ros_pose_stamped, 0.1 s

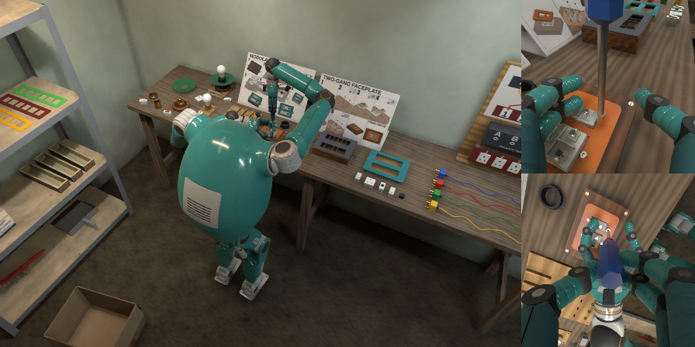R 440 42 1043, 0 -1 -100, -86 -51 0, 12, tips 0 -14 146, 12 18 146, -12 12 146. L 440 28 892, 40 -85 -34, -91 -42 -1, 51, tips 0 35 145, 12 -33 147, -12 -33 147. Base. Camera -872 -680 2171, 58 35 -73, 51 -86 0
right_pose: {position: {x: 0.4397, y: 0.0423, z: 1.0425}, orientation: {x: 0.869, y: -0.495, z: 0.005, w: 0.004}}
right_gripper: {position: 0.0123}
right_thumb: {thumb_x: 0.0000, thumb_y: -0.0141, thumb_z: 0.1458}
right_index: {index_x: 0.0115, index_y: 0.0184, index_z: 0.1462}
right_middle: {middle_x: -0.0115, middle_y: 0.0121, middle_z: 0.1460}
left_pose: {position: {x: 0.4395, y: 0.0281, z: 0.8923}, orientation: {x: 0.687, y: -0.443, z: 0.489, w: 0.305}}
left_gripper: {position: 0.0505}
left_thumb: {thumb_x: 0.0000, thumb_y: 0.0346, thumb_z: 0.1454}
left_index: {index_x: 0.0115, index_y: -0.0329, index_z: 0.1469}
left_middle: {middle_x: -0.0115, middle_y: -0.0332, middle_z: 0.1467}
base: {forward: 0.0000, left: 0.0000, turn_left: 0.000}

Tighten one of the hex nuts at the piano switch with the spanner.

right_pose: {position: {x: 0.4427, y: 0.0410, z: 1.0416}, orientation: {x: 0.723, y: -0.691, z: 0.004, w: 0.002}}
right_gripper: {position: 0.0005}
right_thumb: {thumb_x: 0.0000, thumb_y: -0.0020, thumb_z: 0.1405}
right_index: {index_x: 0.0115, index_y: 0.0061, index_z: 0.1420}
right_middle: {middle_x: -0.0115, middle_y: 0.0068, middle_z: 0.1440}
left_pose: {position: {x: 0.4398, y: 0.0280, z: 0.8920}, orientation: {x: 0.688, y: -0.442, z: 0.488, w: 0.305}}
left_gripper: {position: 0.0508}
left_thumb: {thumb_x: 0.0000, thumb_y: 0.0348, thumb_z: 0.1452}
left_index: {index_x: 0.0115, index_y: -0.0330, index_z: 0.1470}
left_middle: {middle_x: -0.0115, middle_y: -0.0338, middle_z: 0.1468}
